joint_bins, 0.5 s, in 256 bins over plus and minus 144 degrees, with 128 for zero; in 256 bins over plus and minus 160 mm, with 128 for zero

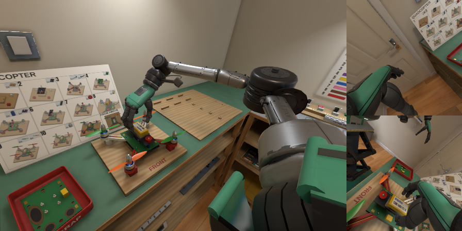R joints 123 66 -117 84 138 -78 -79, 498 -308 989, 0 2 -100, 1 100 2, 56, tips 15 11 124, 23 82 125, 7 82 125, -10 41 66, -22 39 59. L joints 52 75 -14 130 74 -95 42, 432 286 1086, 1 0 -100, -100 1 -1, 96, tips 15 12 123, 21 -106 124, 4 -106 125, -13 -107 122, -28 -104 102. Torso joints 228. Base. Head -46 26. Camera 129 -66 1301, 56 -64 -53, -71 -70 10

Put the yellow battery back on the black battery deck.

135 127 130 126 129 120 134 148 128 128 128 128 128 128 128 128 128 128 128 128 128 128 128 128 128 128 128 128 128 128 255 128 128 128 128 128 128 128 128 128 128 128 128 128 128 128 129 128 128 128 128 128
